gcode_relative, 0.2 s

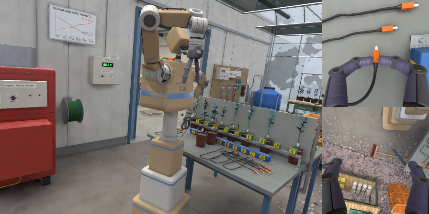R 274 -364 582, 0 0 -100, 0 100 0, 126, tips 0 -74 146, 0 74 147. L -132 578 53, -17 4 -98, 33 94 -2, 7, tips 0 13 131, 0 -11 130. Base. Camera 648 -1255 625, -49 85 -18, 85 52 9

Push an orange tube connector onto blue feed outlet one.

T1 G91 G1 X-0.4 Y0.2 Z0.1
T2 G91 G1 X10.5 Y10.0 Z7.3 A-3.3 B-7.7 C13.3 S0.0
